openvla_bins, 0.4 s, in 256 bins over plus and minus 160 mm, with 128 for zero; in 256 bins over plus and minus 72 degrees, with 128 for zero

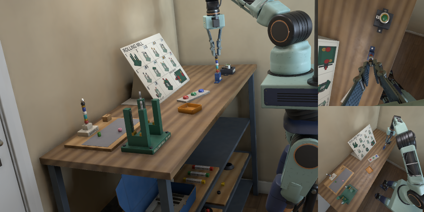R 289 -275 1870, 12 94 32, 99 -15 6, 14. Base. Camera 516, -12 -94 -31

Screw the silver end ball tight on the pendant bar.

128 128 128 129 129 129 53 128 128 128
